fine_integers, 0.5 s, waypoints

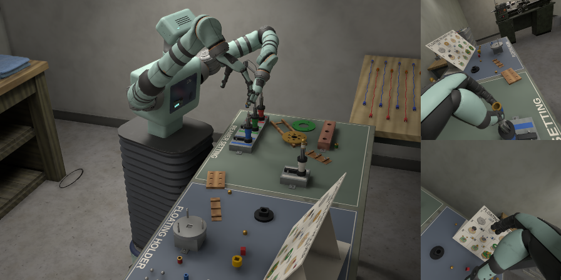R 579 -330 1366, 0 0 -100, 100 0 0, 81, tips 13 -10 103, 18 89 104, 3 90 105. L 379 80 1102, -35 -24 -91, -58 82 0, 4, tips 13 -26 104, 13 -49 105, 6 -37 53. Base. Camera 1306 -1490 1952, -51 71 -49, 82 57 -3
57878,-32999,136629,-22229,-22191,54,8060,1269,-1043,10328,1781,8906,10425,343,8967,10526,37915,7988,110201,8218,-25919,1809,438,1286,-2632,10443,1321,-4940,10509,571,-3721,5336,0,0,0

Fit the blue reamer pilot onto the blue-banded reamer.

57909,-33026,136601,-22224,-22184,67,8060,1258,-1031,10331,1784,8896,10429,337,8961,10529,38427,7797,109249,8228,-25914,1803,0,1377,-3485,10226,1430,-4153,10286,562,-3717,5394,15,-7,-1
